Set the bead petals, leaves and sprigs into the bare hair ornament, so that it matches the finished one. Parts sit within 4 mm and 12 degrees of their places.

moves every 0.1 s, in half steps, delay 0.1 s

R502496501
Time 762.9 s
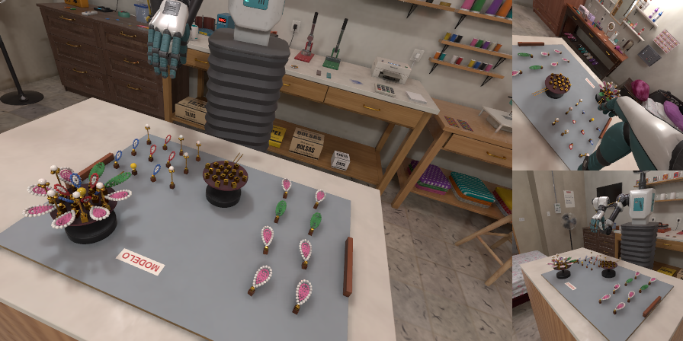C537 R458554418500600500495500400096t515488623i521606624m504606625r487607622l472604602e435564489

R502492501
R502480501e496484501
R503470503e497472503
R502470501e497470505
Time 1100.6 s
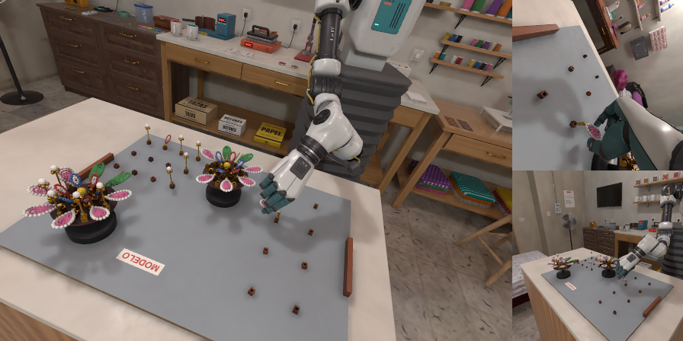C537 R524603357458590513466497406011t515528625i515565626m506543571r491541563l479539557e565565452

R501452502
R501446502
R499442502500498500500
R495440504500496500500
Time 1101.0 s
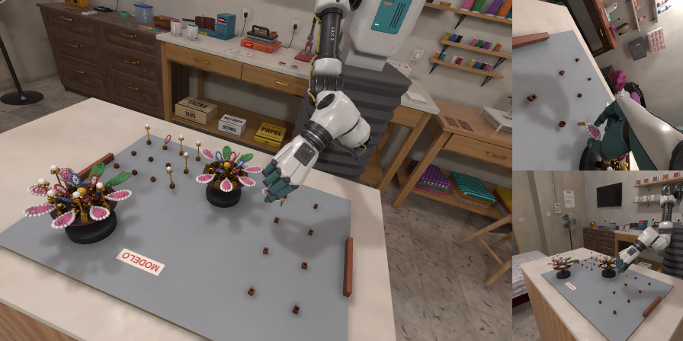C537 R524593357458590512466497406011t515528625i515565626m506543571r491541563l479539557e566564451

R474438511500492500500
R453438519500486500500
R429440528498480499500
R413448532498476499500
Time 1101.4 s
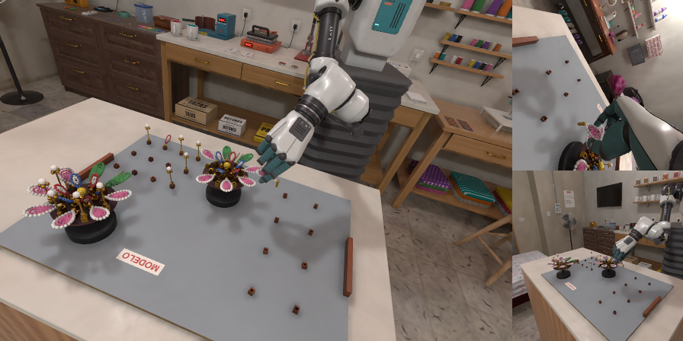C537 R517582359457590509473497404011t515528625i515565626m506543571r491541563l479539557e561564451

R404464535498472499500
R406486536498472499500
R408512536498472499500
R414532534498472499500
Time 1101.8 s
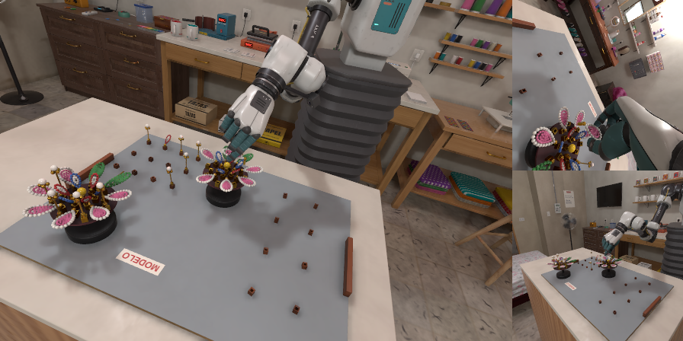C537 R497577366457590499492495400011t515528625i515565626m506543571r491541563l479539557e539566459

R427540528497476497500
R442538524497482497500
R467526515498490499500
R487512506
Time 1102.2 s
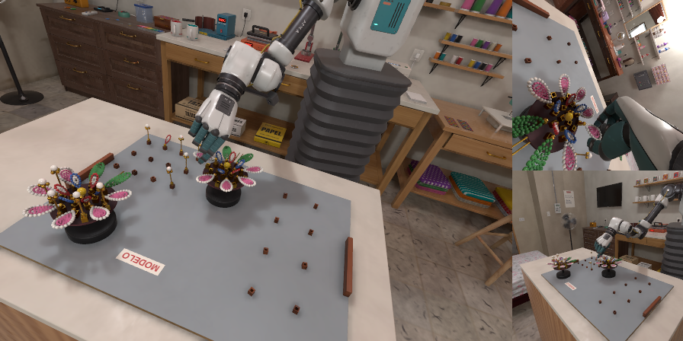C537 R481586371460591491508493401011t515528625i515565626m506543571r491541563l479539557e518563474

R498502501
hold
R502496501
hold
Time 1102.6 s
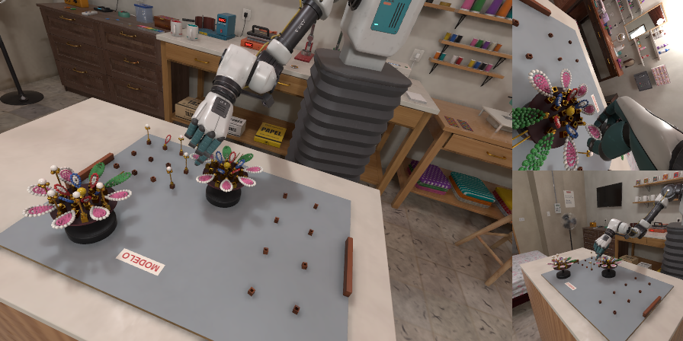C537 R481587371460591490509493401011t515528625i515565626m506543571r491541563l479539557e518562474

hold
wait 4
R502498501499500502500
R502498499499500504500
R502500499499502504500
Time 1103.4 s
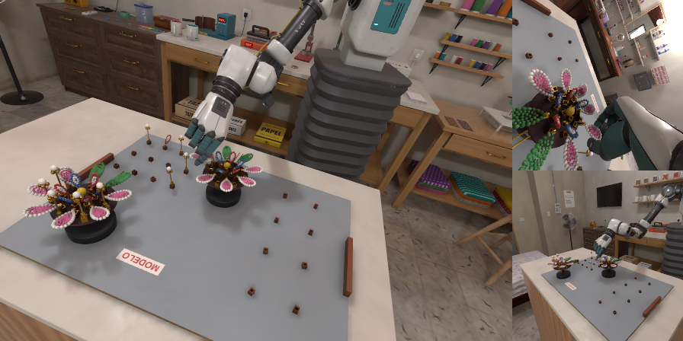C537 R481587371459591490509493401011t515528625i515565626m506543571r491541563l479539557e518563474

R500502500499502504500
R502504499
R502504499501500502500
R502504499501500502500
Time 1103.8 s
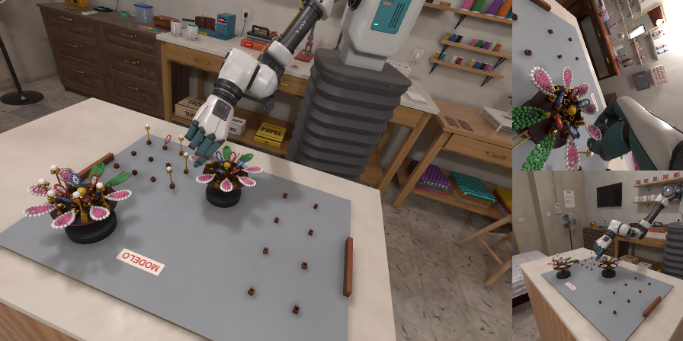C537 R481588371457590490508493401011t515528625i515565626m506543571r491541563l479539557e520564474

R502504499
R503500503
R502498506
R501498504
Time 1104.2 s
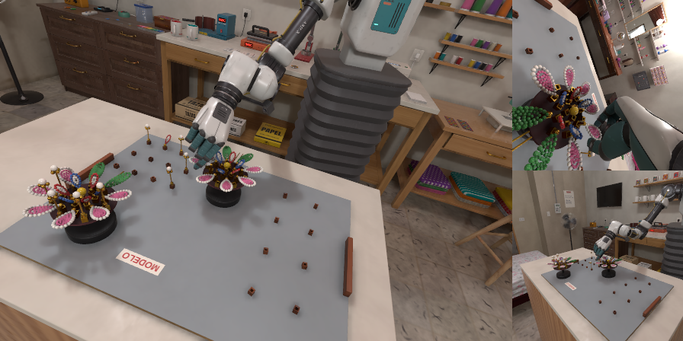C537 R481589371456589490508493401011t515528625i515565626m506543571r491541563l479539557e520564474

R502498499
R504498499
R503498503
R503500503
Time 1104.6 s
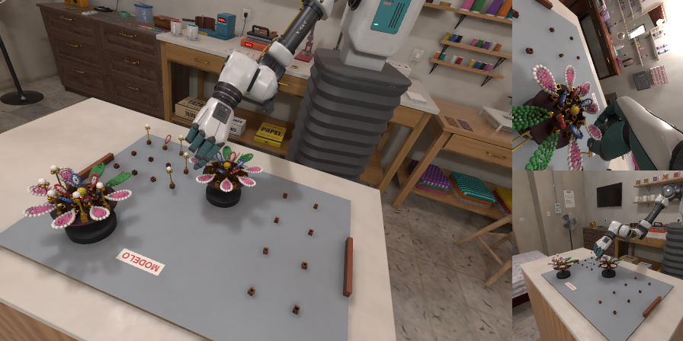C537 R481589371456589490508493401011t515528625i515565626m506543571r491541563l479539557e520564474

hold
hold
hold
hold
R502498499
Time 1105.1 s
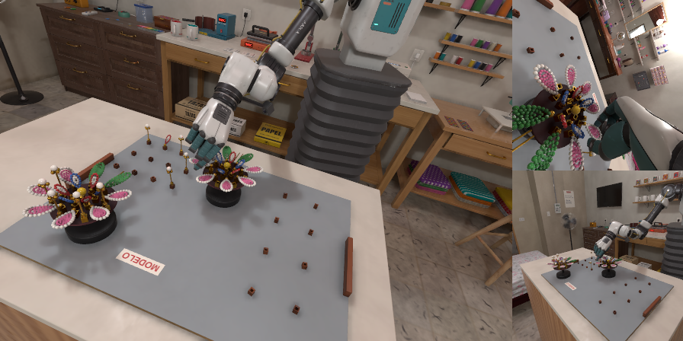C537 R481590371456589490508493401011t515528625i515565626m506543571r491541563l479539557e520564474

R502500499
R502502501
R502502501
R502502501
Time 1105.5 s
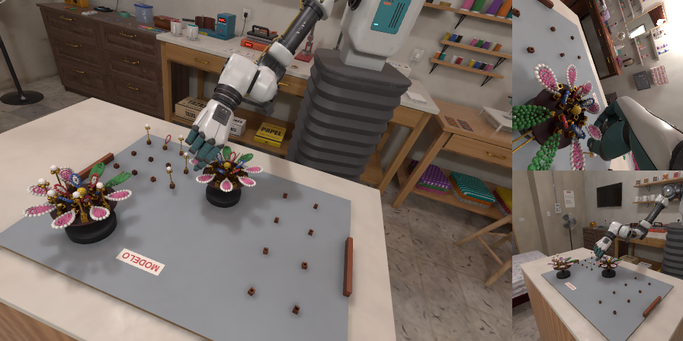C537 R481591371456589490508493401011t515528625i515565626m506543571r491541563l479539557e521564474

R502500501
hold
hold
hold
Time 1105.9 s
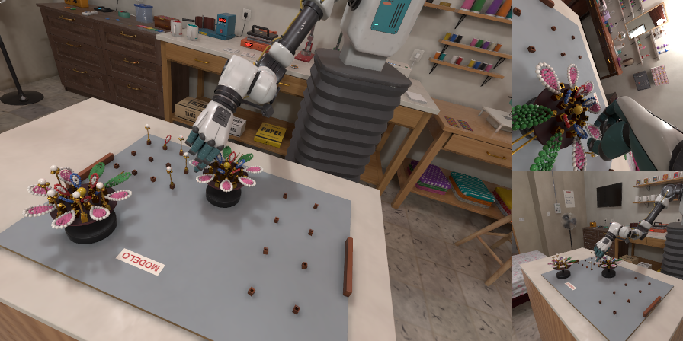C537 R481591371456589490508493401011t515528625i515565626m506543571r491541563l479539557e521564474

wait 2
Rt500502499i501498499
Rt500499500i500499500
Rt500498500i500502500
Rt500496500i499504500
Rt500493500i500509499m500500501r500500501l500500501
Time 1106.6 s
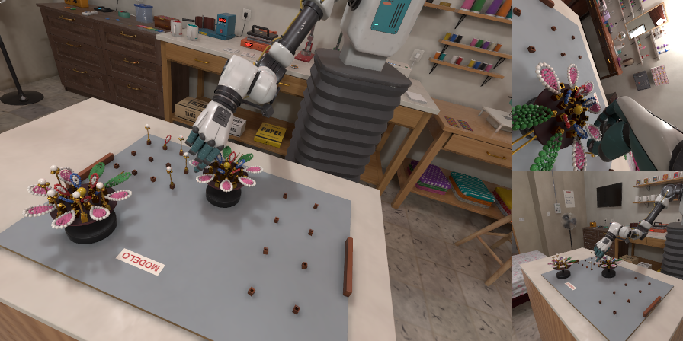C537 R481591371456589490508493401015t515525625i515566626m506543571r491541563l479539557e521564474

Rt500495500i500506499m500500502r500500502l500500502
Rt500499500
Ri500499500m500500502l500500502
R502494501500502500500r500499501
R501492502500504500500t500501500
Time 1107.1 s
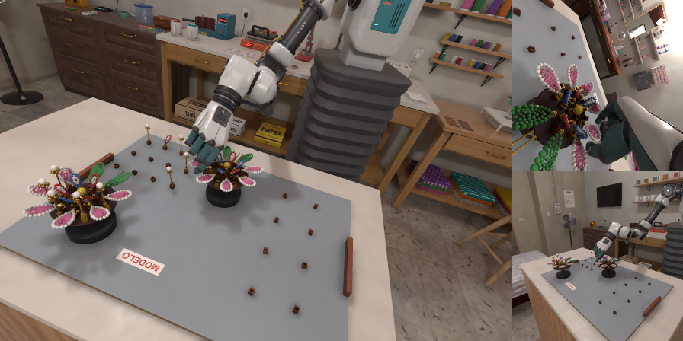C537 R481591371456589490508493401021t515522625i515572625m506543573r491541565l479539559e521564474

R498482507499510496500
R493470512500518492500m500500501
R489458520501524489500t500503500i500498500
R485450523500530485500t500503499i500497499m500500499r499500499l500500499
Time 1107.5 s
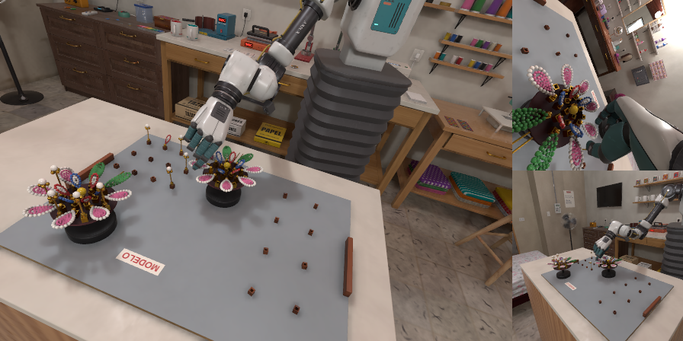C537 R480588372458591493500493400020t515523625i515571625m506543574r491540566l479539560e520564474

R484454523500532484500t500502500i500498500m500501500r499500500l501500500
R484468525498534484500t500503500i500497500m500501499r500500499l500500499
R484482525498536484500t499500500i499500500m500500501r500500501l500500501
R482490526496536485500t500502500i500497500m500500499r500500499l500500499
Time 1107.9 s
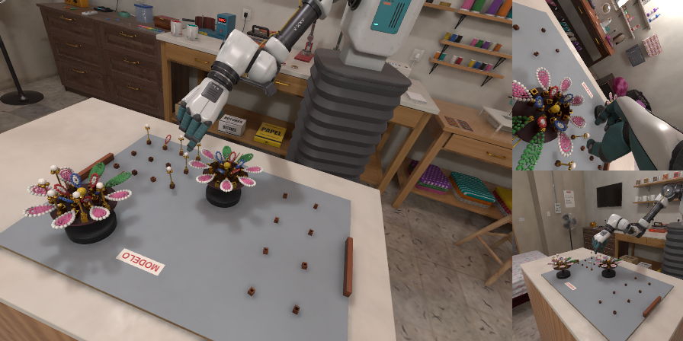C537 R476580378469595502474493404015t515526624i515569625m506544573r490540565l479539559e514560474

R484494525494534485500t500502500m500500501r500500501l500500501
R485496527494534485500i500497500m500500499r500500499l500500499
R485496527494534485500t500501500i500499500m500500501r500500501l500500501
R483496528492534486500t500499500m500500501
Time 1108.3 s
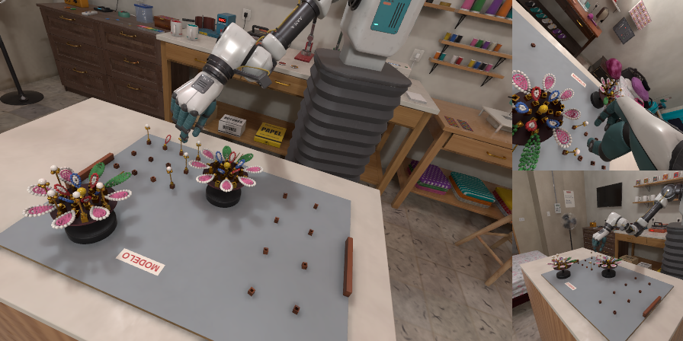C537 R473580383481598504450494413012t515528624i515566625m506543573r490540565l478539559e510558478

R483496528490534486500
R483496528490534486500
R485496527491534488500
R485496529489534489500
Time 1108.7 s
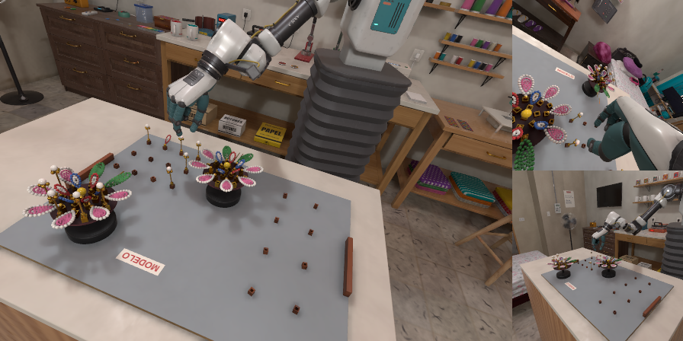C537 R469580389492600500430495429013t515527624i515567625m506543574r490540566l478539560e505555483

R485496529489534489500
R485496527487534489500
R485498527487536491500
R485496527485536492500
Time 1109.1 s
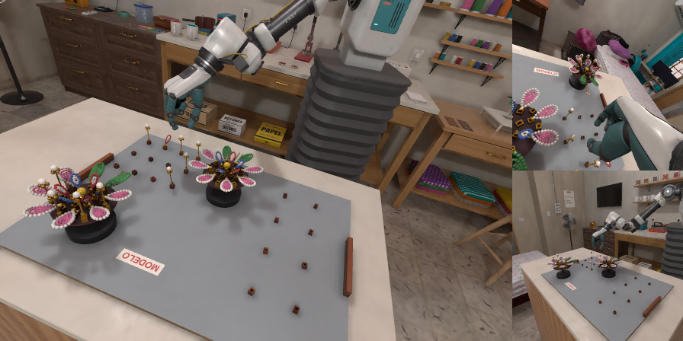C537 R466580394499600492414495449013t515527624i515567625m506543574r490540566l478539560e500552490

R487496528486534494500
R487496528486534494500
R487496528484534494500
R485498529484536496500
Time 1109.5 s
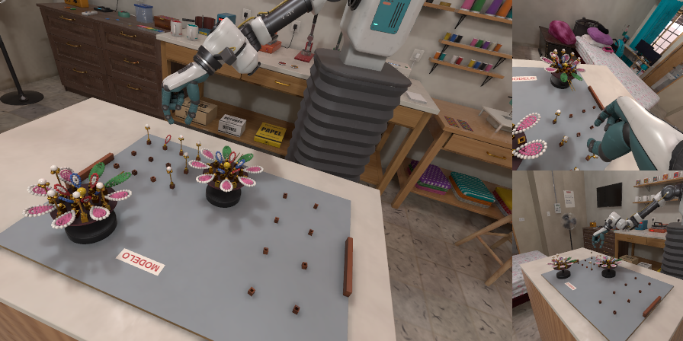C537 R463580399501599483405496469013t515527624i515567625m506543574r490540566l478539560e497548495

R487498528484536496500
R487498527483534498500
R487498528483534498500
R487498528484536500500
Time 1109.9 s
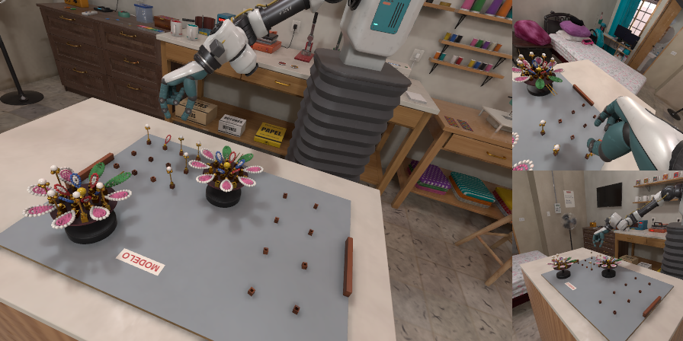C537 R459580405498596471400496495013t515527624i515567625m506543574r490540566l478539560e493543501

R488502526484536500500
R488514526484534502500
R488530526484534502500
R489548528485534504500
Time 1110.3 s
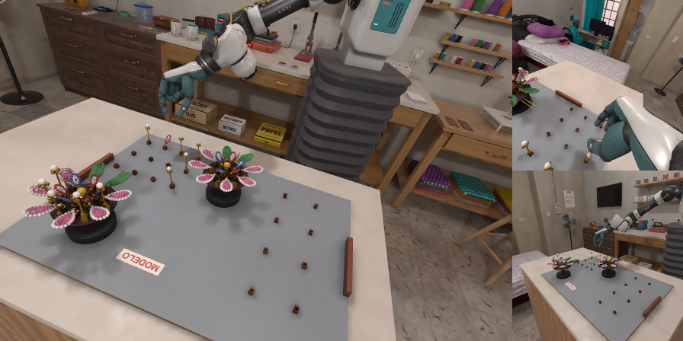C537 R456581410489592461402496520013t515527624i515567625m506543574r490540566l478539560e492541504

R488560526485536504500
R490568525485536506500
R491562521488530508500
R495554518489524507500
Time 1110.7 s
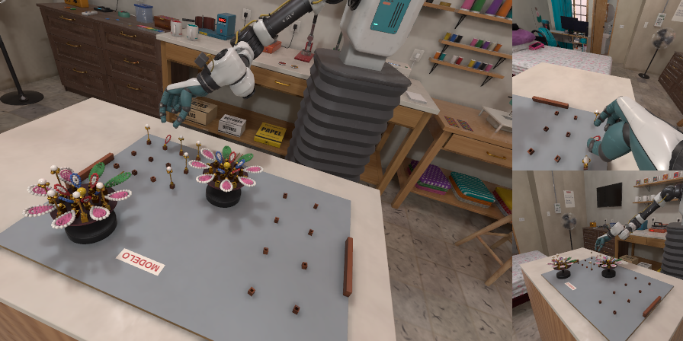C537 R452595416474586456412497547013t515527624i515567625m506543574r490540566l478539560e505557504

R497536511493516504500
R500520506496508501500
R501506502
hold
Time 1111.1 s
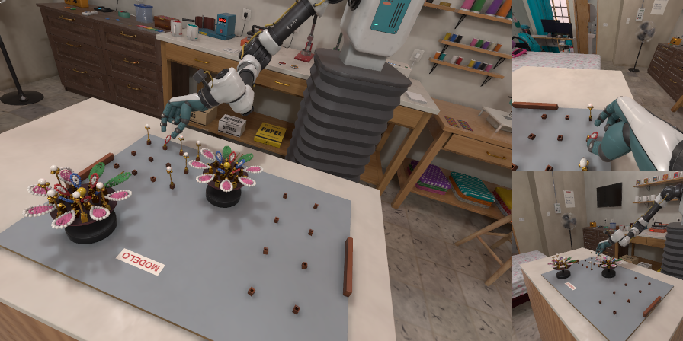C537 R451602418467583455417498556013t515527624i515567625m506543574r490540566l478539560e509560503

hold
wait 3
R501498498
hold
hold
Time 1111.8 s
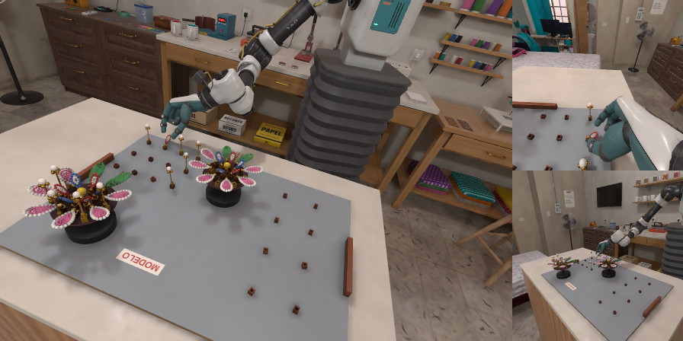C537 R451602418467583455417498556013t515527624i515567625m506543574r490540566l478539560e509560503

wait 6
R502498499501502502500
R502502499
R502504499
R502508499498500501500
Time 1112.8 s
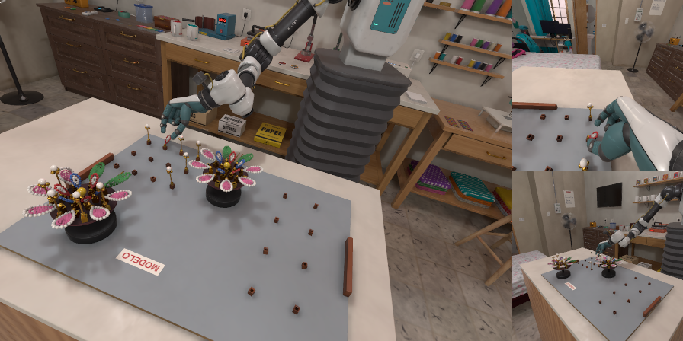C537 R451603418466583455417497556013t515527624i515567625m506543574r490540566l478539560e510561502

R502508499
R502510499
R502506499
R502504499
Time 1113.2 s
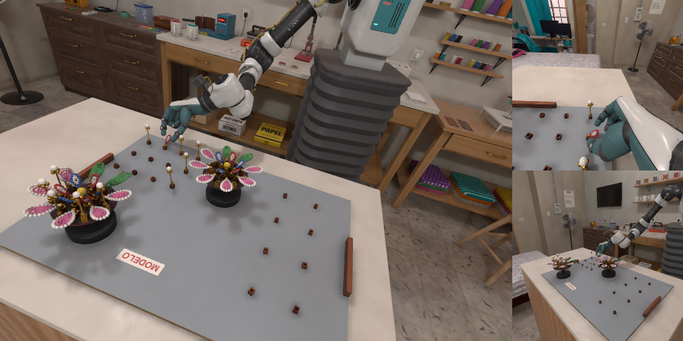C537 R451605418466583455417497556013t515527624i515567625m506543574r490540566l478539560e512562502

R502502499
hold
R502498499
Rt500505500i500495500
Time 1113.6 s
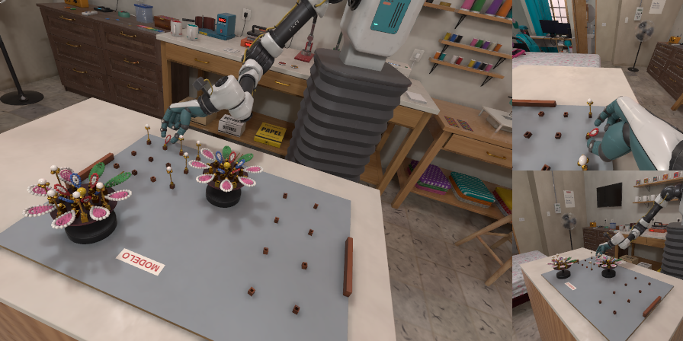C537 R451606418466582455417497556013t515527624i515567625m506543574r490540566l478539560e512562502

hold
Rt500505500i500495500
Rt500504500i500495500
Rt500504500i500495500
